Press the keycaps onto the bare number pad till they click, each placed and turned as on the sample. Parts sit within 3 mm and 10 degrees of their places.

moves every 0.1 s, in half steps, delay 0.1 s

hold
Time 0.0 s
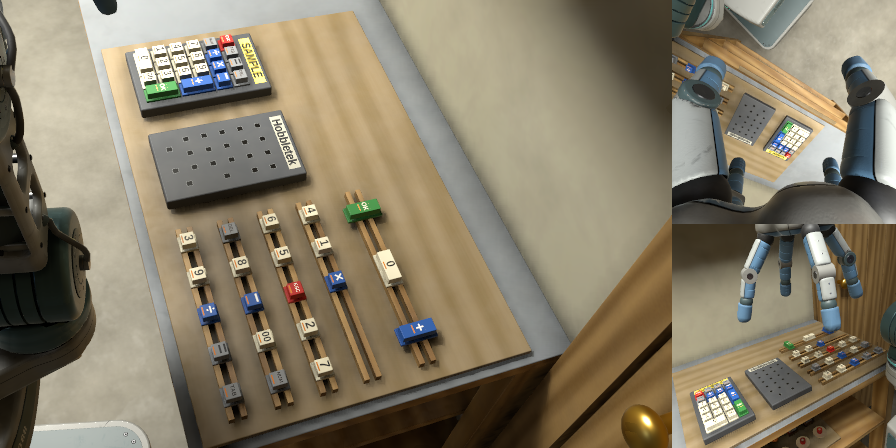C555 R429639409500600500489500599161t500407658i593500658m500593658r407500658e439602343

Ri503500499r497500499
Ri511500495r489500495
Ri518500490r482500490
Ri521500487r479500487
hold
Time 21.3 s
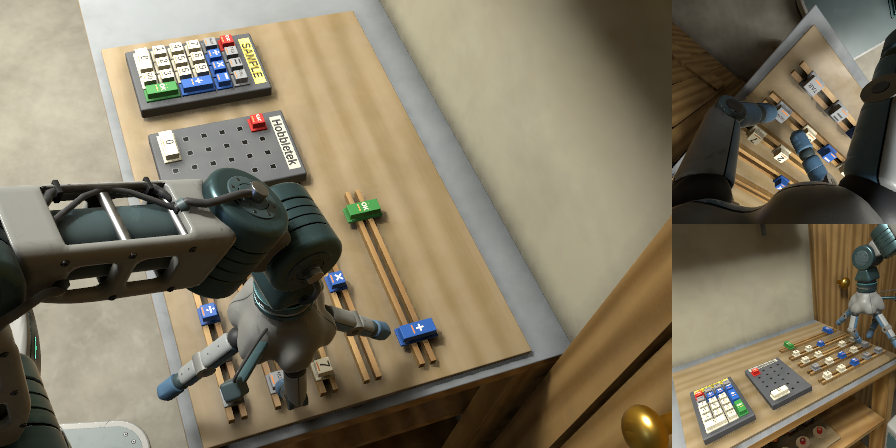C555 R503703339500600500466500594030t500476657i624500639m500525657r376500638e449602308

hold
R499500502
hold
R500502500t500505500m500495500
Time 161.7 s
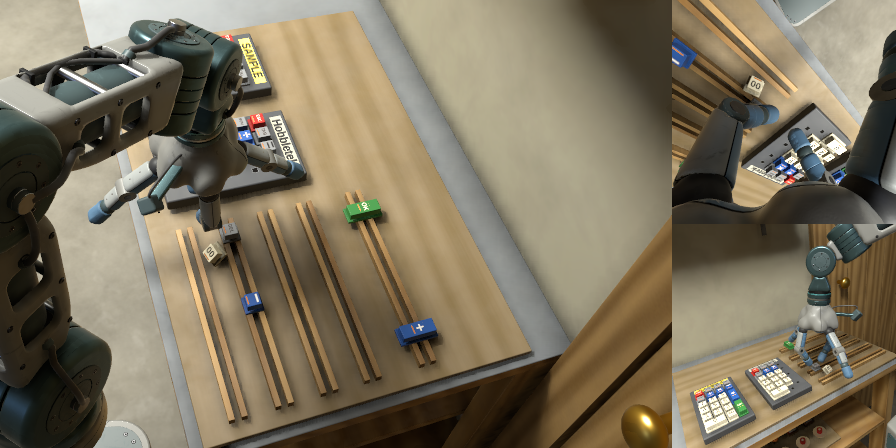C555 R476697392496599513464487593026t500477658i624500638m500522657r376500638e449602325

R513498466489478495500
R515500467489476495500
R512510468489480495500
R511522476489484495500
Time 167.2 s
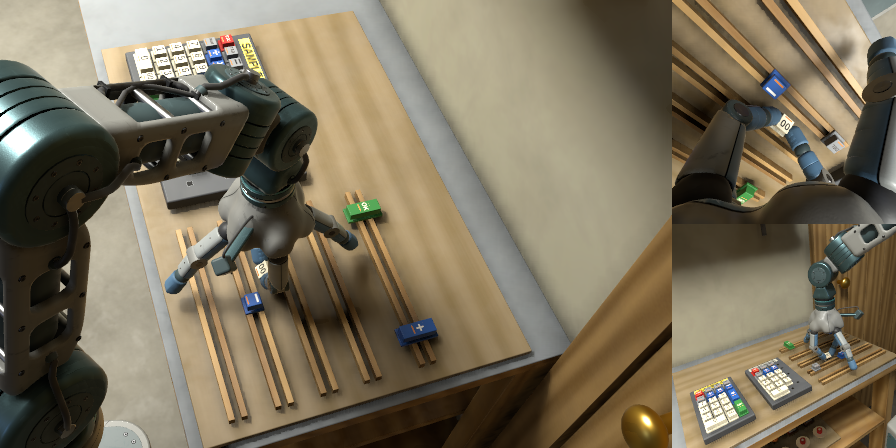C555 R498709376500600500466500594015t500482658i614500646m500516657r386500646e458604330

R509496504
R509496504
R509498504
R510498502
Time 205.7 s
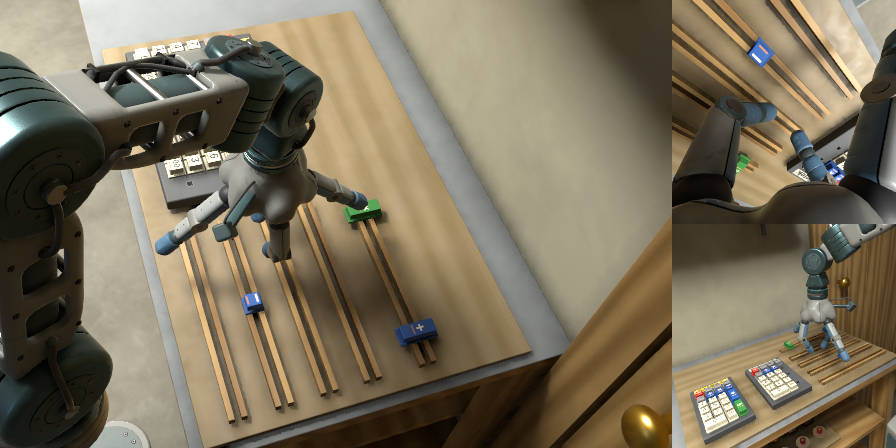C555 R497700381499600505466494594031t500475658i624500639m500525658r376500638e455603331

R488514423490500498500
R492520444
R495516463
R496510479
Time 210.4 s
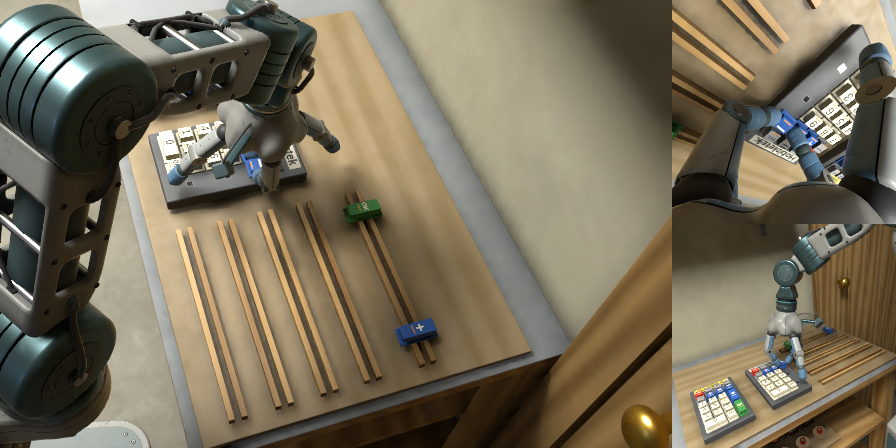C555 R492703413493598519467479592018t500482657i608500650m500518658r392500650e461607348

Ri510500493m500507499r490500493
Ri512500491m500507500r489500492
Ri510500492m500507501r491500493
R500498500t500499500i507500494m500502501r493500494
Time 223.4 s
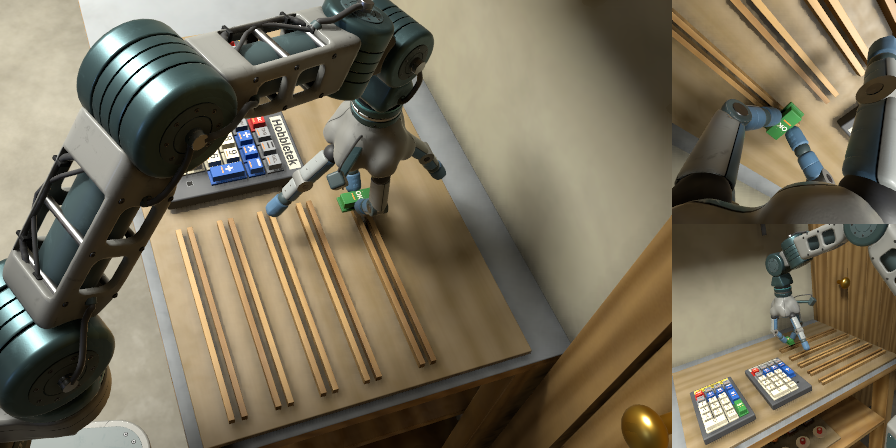C555 R525701402500600501466499594015t500482657i614500646m500516657r387500646e475614354

R392488507511500505500r505500503
R390496510511500505500i495500503
R390500510510500507500
R391500508510498507500
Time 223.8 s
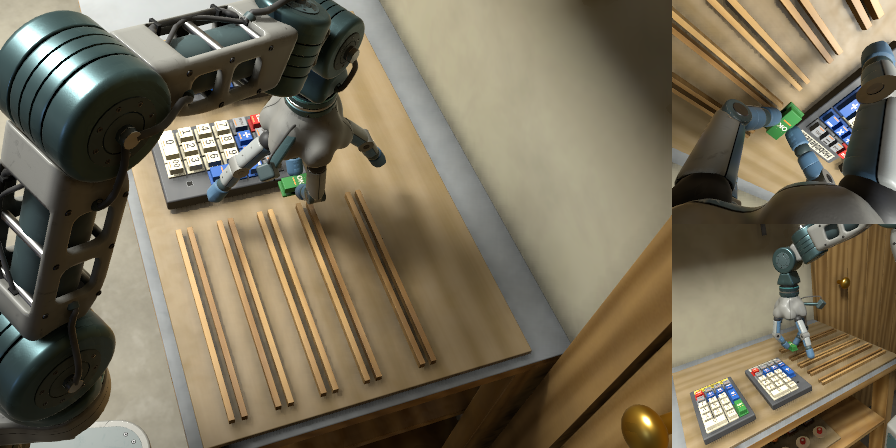C555 R504697403498600509467491594015t500482657i609500649m500516657r392500650e463607346

R391500508511498505500
R393502509511500505500
R407506507508500506500
R428512505506500505500
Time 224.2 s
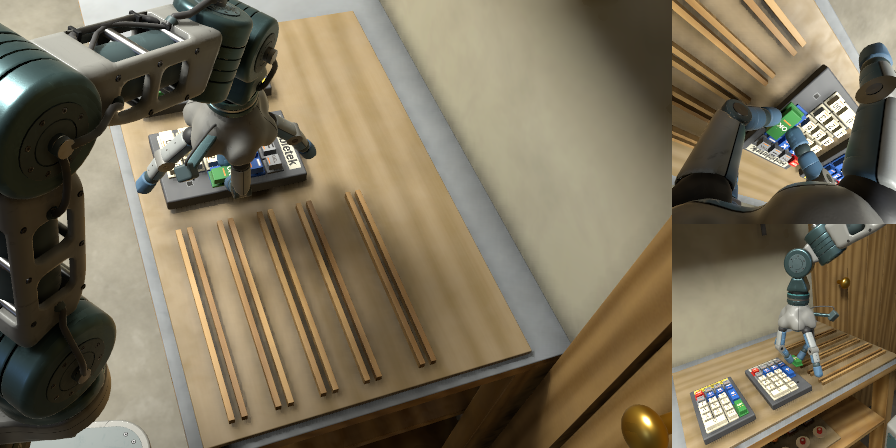C555 R481698405495599516467483593015t500482657i608500650m500516657r393500650e452603338

R459518504
R484520502
R496514498
R500506500
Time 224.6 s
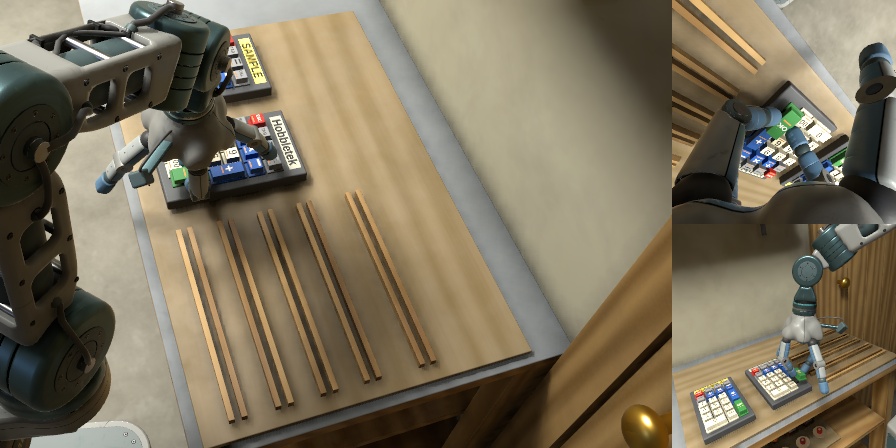C555 R471701406493598519467480592015t500482657i608500650m500516657r393500650e450602336

hold
hold
hold
R500502500
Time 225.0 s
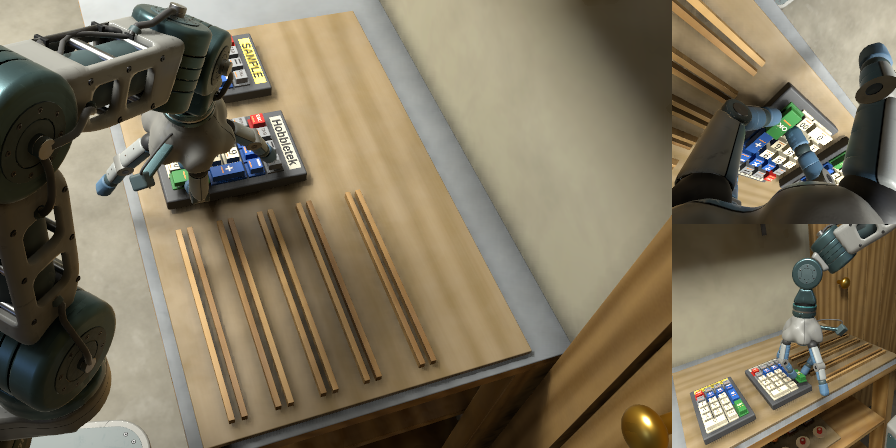C555 R471702406493598519467480592015t500482657i608500650m500516657r393500650e450602336

R499506502
R499510502
R500508500
hold
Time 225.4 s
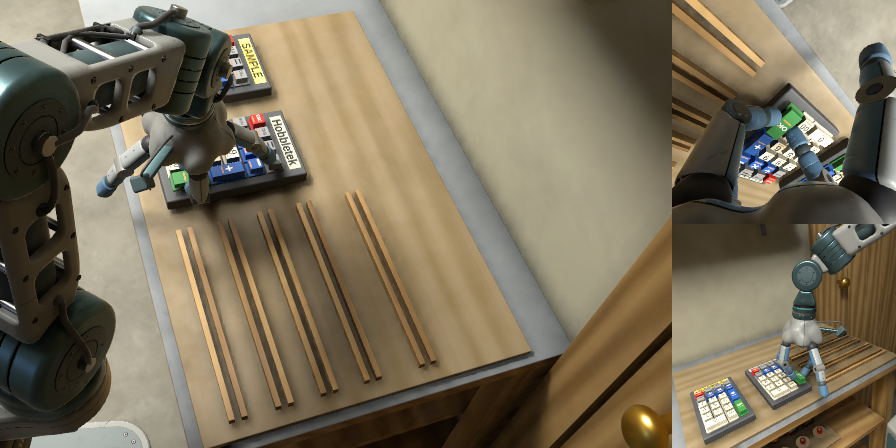C555 R471703406493598519467480592015t500482657i608500650m500516657r393500650e450602337

R499502497
hold
hold
R500500500
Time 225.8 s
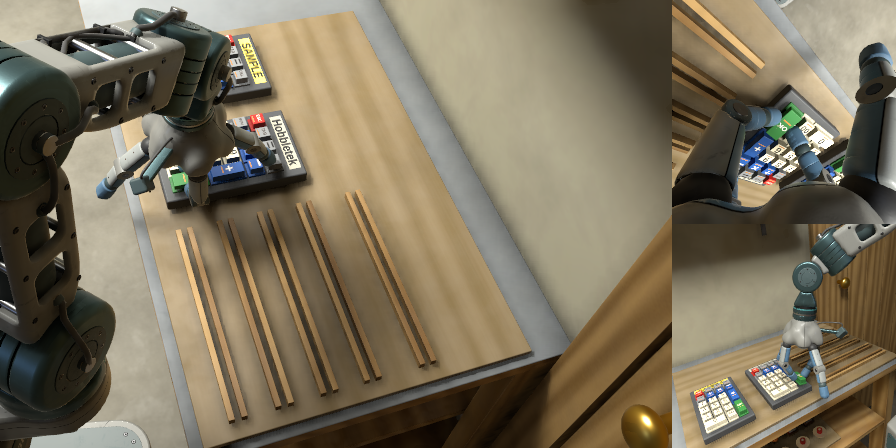C555 R471704406493598519467480592015t500482657i608500650m500516657r393500650e450602337

Rt500502499m500498499
Rt500499500m500500501
Rt500498500m500502500
Rt500496500m500504500
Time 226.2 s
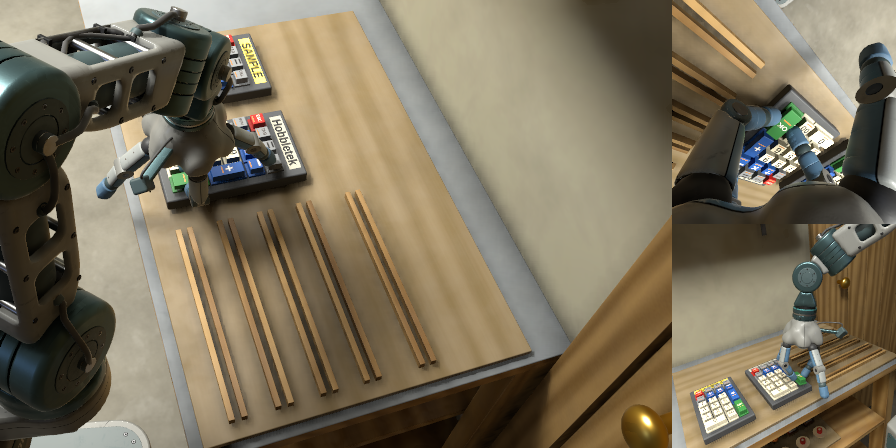C555 R471704406493598519467480592016t500481657i608500650m500516658r393500650e450602337

Rt500494500i505500497m500508500r495500497
Rt500496500i510500493m500509500r490500494
Ri512500491m500510501r487500491
Ri510500492m500509501r489500492
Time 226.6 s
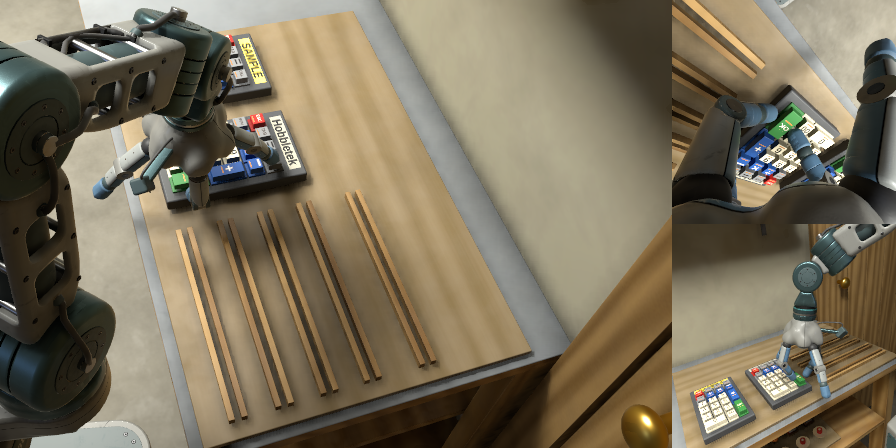C555 R471703406493598519467480592025t500476657i614500646m500520656r386500646e450602337

R500496500t500499501i507500494m500508502r493500494
R501492498r496500496
R505490489496500498500i503500498m500498500
R509494475491500496500m500496500r498500498
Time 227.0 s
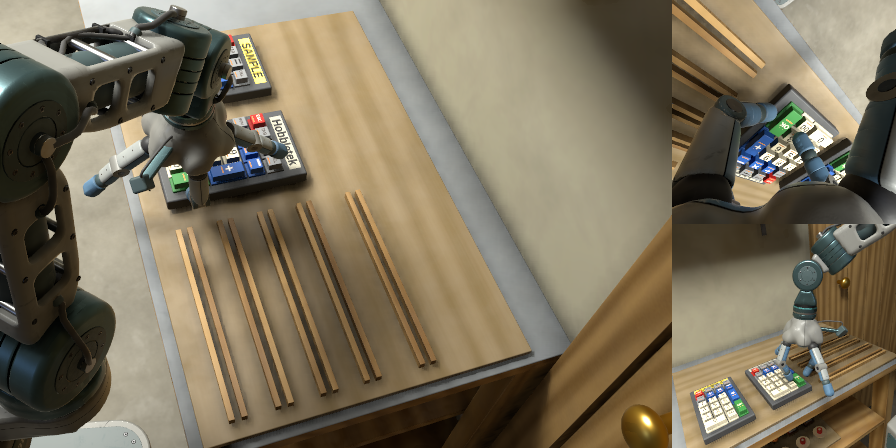C555 R471702405493598519467480592035t500475658i623500639m500529658r377500639e450602337

R510502474491500496500
R505514483
R502520495
R501524498497500501500
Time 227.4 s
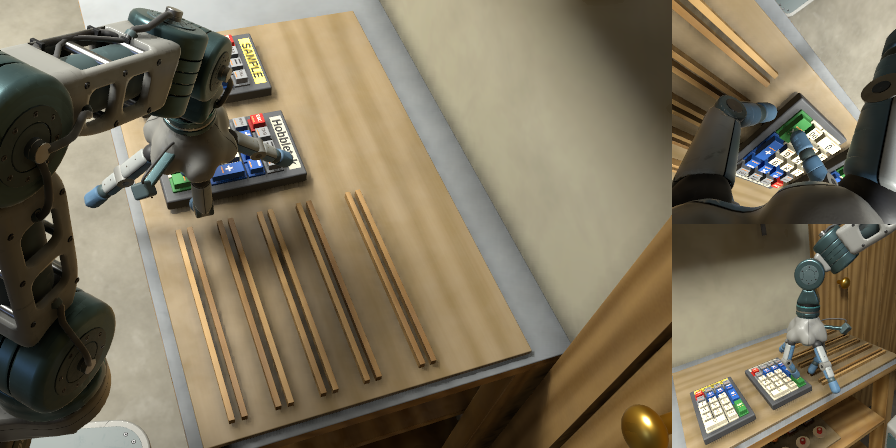C555 R473703402495599515466484593031t500475658i624500638m500525657r376500638e449602335

R501526498
hold
R502522495m500502503
Rm500502504
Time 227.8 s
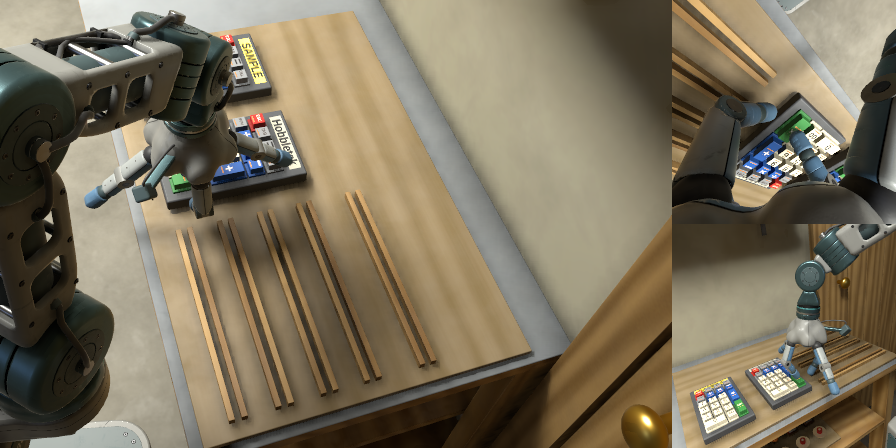C555 R472704402495598517466483592029t500475658i624500638m500523655r376500638e450602336

hold
R502518495t500493500m500511505
R502496495t500481500m500527504
R502472495t500477500m500536503
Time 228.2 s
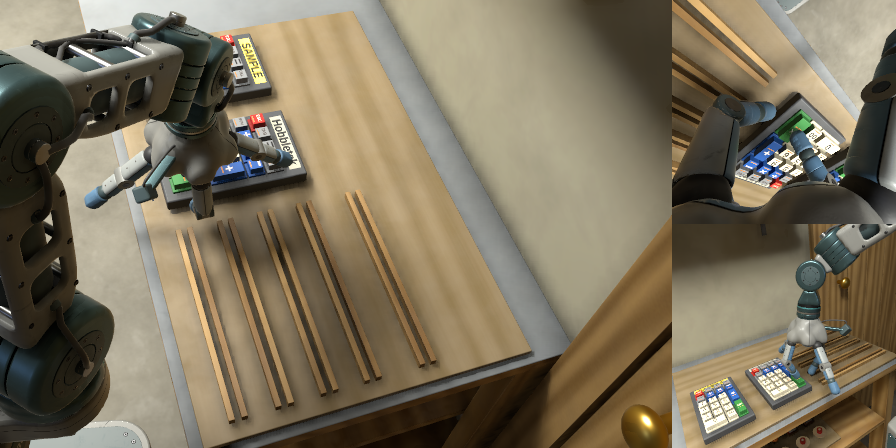C555 R473703402494599516466483593035t500471658i624500638m500525656r376500638e450602336

R502452490495500498500m500531500
R505442474495500498500m500509498
R512434459495500498500m500496498
R516428448492500499500m500493499e486498448
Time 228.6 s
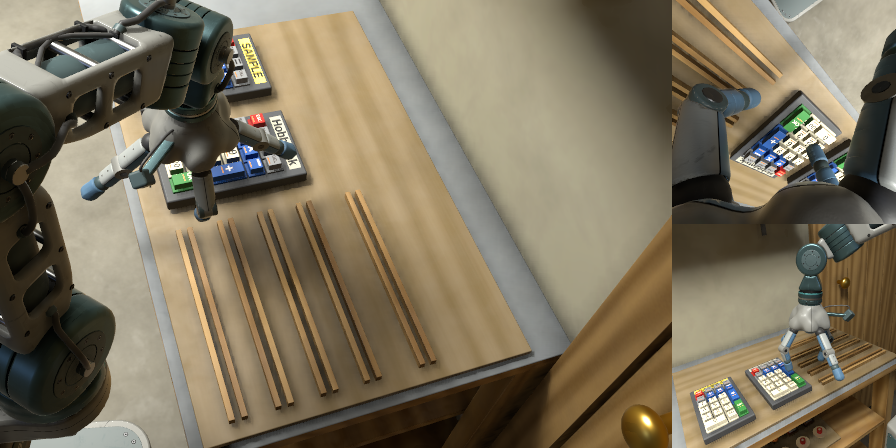C555 R474694398496599513466486593086t500451658i624500638m500556658r376500638e447602331

R516426444492500499500
R517430442492500499500
R517436442492500499500
R517442442492500499500m500499500
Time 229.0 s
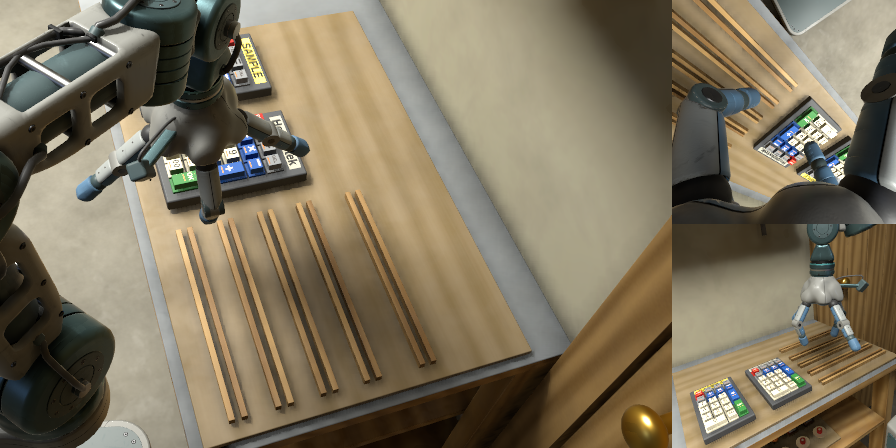C555 R477678386497600508466491594081t500451658i624500638m500550657r376500638e444602320

R516448439492500499500
R514454443490500498500
R513466451493500497500
R513480462495500498500
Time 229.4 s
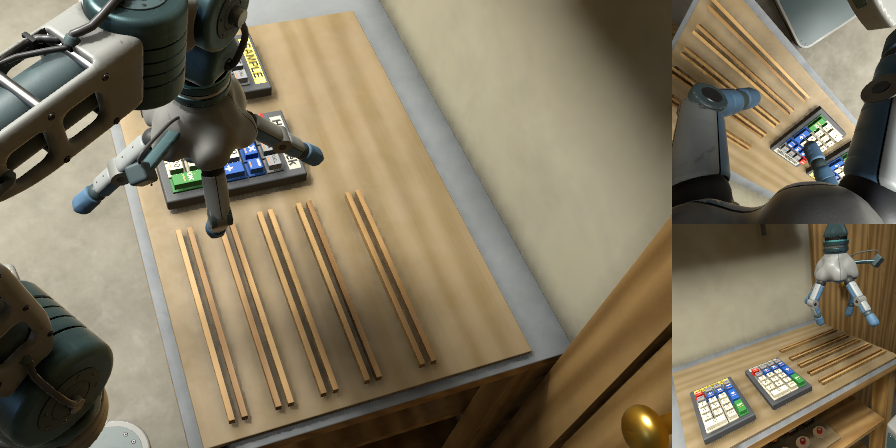C555 R481668374499600503466497594080t500451658i624500638m500550657r376500638e440602314

R510498474
R505508485496500500500
R501508492
hold
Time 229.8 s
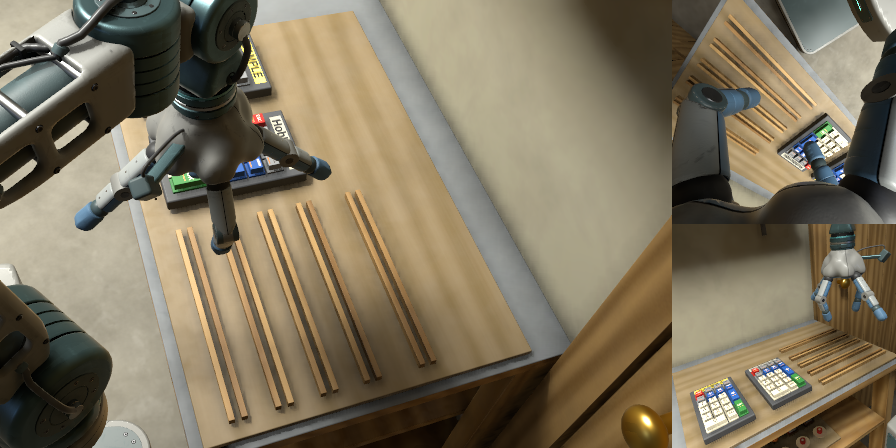C555 R482668369500600500466500594080t500451658i624500638m500550657r376500638e439603311

hold
hold
hold
hold
